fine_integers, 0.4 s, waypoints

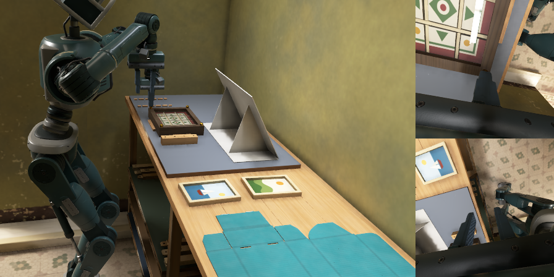R 290 -319 1187, -1 1 -100, -99 -14 0, 35. L 325 260 948, 0 0 -100, -98 -18 0, 0. Base. Camera 277 -1673 1590, 16 91 -38, 99 -13 8
28985,-31889,118723,-23742,20539,135,3461,32510,25983,94777,24094,-20144,43,0,0,0,0

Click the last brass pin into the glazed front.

29007,-31874,118704,-23722,20516,65,3461,32548,26041,96102,24169,-20182,-30,4000,-9,15,3
